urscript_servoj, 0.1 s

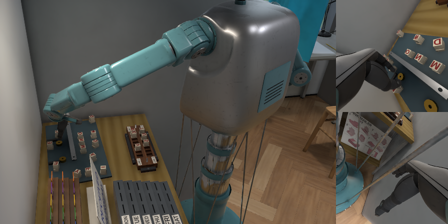R joints -32 29 -29 121 5 -49 -2, 161 -151 -5, -11 -10 -99, 76 63 -15, 96, tips 15 -12 123, 21 106 124, 4 106 125. L joints 38 71 -70 70 128 -26 -80, 433 506 76, 11 14 -98, -77 63 0, 15, tips 16 -25 124, 16 -67 126, 7 -43 74. Torso joints 431. Base. Camera -578 987 869, 57 -63 -53, -71 -70 7
servoj([-0.5544, 0.5000, -0.5022, 2.1066, 0.0843, -0.8507, -0.0270]) # right
rq_move(0) # right
set_thumb([0.015, -0.012, 0.123]) # right
set_index([0.021, 0.106, 0.124]) # right
set_middle([0.004, 0.106, 0.125]) # right
servoj([0.6625, 1.2367, -1.2155, 1.2162, 2.2294, -0.4534, -1.3941]) # left
rq_move(215) # left
set_thumb([0.016, -0.025, 0.124]) # left
set_index([0.016, -0.067, 0.126]) # left
set_middle([0.007, -0.043, 0.074]) # left
set_torso([0.431])
set_base([0.000, 0.000, 0.0000])

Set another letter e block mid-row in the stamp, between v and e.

servoj([0.7220, 1.1926, -1.2456, 1.0959, 2.1650, -0.4069, -1.2251]) # left
rq_move(214) # left
set_thumb([0.016, -0.026, 0.124]) # left
set_base([0.000, 0.000, 0.0004])
